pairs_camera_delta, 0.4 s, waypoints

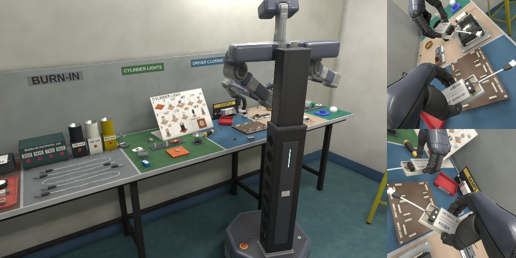R 512 -203 2009, 3 94 35, -94 -10 33, 39, tips 15 19 124, 24 73 125, 6 73 125, -10 42 56, -22 42 51. L 324 -129 1947, 3 93 36, -77 25 -59, 39, tips 14 -19 125, 23 -73 125, 6 -73 126, -10 -43 56, -22 -42 51. Base. Camera 733, -3 -93 -36

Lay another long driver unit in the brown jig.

R: position x=+2 y=+0 z=+0 grip=-14 thumb thumb_x=+1 thumb_y=+18 thumb_z=-4 index index_x=-1 index_y=-10 index_z=-2 middle middle_x=+0 middle_y=-10 middle_z=-3 ring ring_x=+0 ring_y=+0 ring_z=+0 little little_x=+0 little_y=+0 little_z=+0 | L: position x=+21 y=+44 z=+14 rotation rx=+0.3 ry=+6.9 rz=+2.7 grip=-15 thumb thumb_x=+2 thumb_y=-18 thumb_z=-3 index index_x=-1 index_y=+9 index_z=-2 middle middle_x=+0 middle_y=+9 middle_z=-2 ring ring_x=+0 ring_y=+0 ring_z=+0 little little_x=+0 little_y=+0 little_z=+0 | base forward=+0 left=+0 turn_left=+0.0
